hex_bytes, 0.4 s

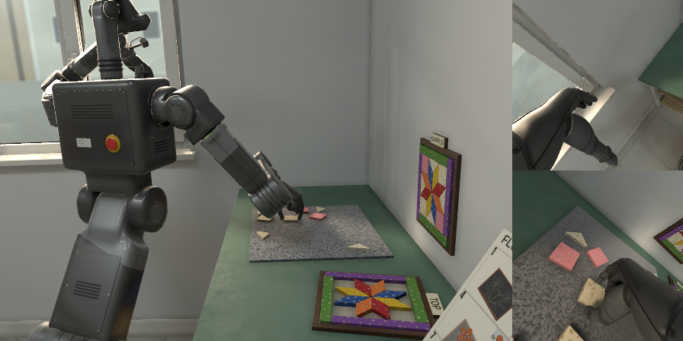R 102 501 1390, 1 100 0, 99 -1 -11, 29, tips 15 16 124, 15 77 126, 6 44 71, -10 41 64, -22 39 57. L -429 49 1610, 0 100 0, -39 0 -92, 96, tips 15 12 123, 21 -106 124, 4 -106 125, -13 -107 122, -28 -104 102. Base. Camera 527, -1 23 97, 100 4 0

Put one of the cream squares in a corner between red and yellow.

75585370981980F7FFD928008008008008008008008008008008008008008008007FD7FB802800800800000800800800800800800800800800800800800800800800800800800
